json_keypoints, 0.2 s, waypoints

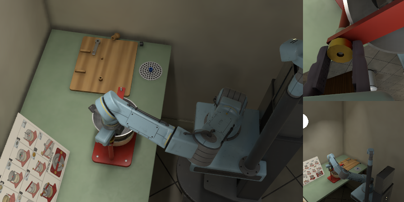R 501 260 191, 0 0 -100, -34 -94 0, 31. Base. Camera 324 932 1473, 4 -55 -84, -99 -13 4
{"arm": {"points": [500.7, 260.0, 310.8, 509.6, 284.0, 190.9, 492.4, 236.3, 190.8]}, "base": [0.0, 0.0, 0.000]}

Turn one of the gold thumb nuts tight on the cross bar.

{"arm": {"points": [501.3, 259.2, 310.8, 513.0, 289.4, 190.7, 490.2, 228.6, 190.8]}, "base": [0.0, 0.3, 0.000]}
